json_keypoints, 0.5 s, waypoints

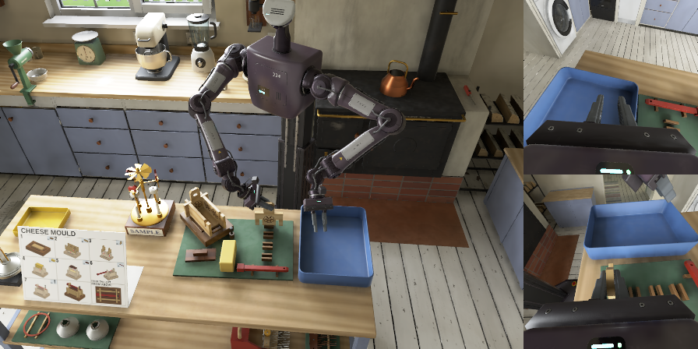R 386 194 139, -42 67 -61, 85 53 0, 12. L 409 449 178, 58 49 -65, 65 -76 -1, 26. Base. Camera 1406 911 1409, -60 -45 -66, -58 81 -2
{"right": {"points": [436.8, 113.4, 212.4, 373.1, 185.4, 138.9, 399.8, 202.3, 139.0]}, "left": {"points": [339.9, 389.2, 256.0, 424.1, 431.1, 178.0, 394.6, 465.9, 178.3]}, "base": [0.0, 0.0, 0.000]}

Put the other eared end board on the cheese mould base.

{"right": {"points": [424.6, 70.0, 264.8, 397.2, 161.5, 191.5, 417.1, 165.2, 191.5]}, "left": {"points": [339.8, 388.6, 256.5, 423.9, 430.5, 178.4, 394.4, 465.3, 178.7]}}
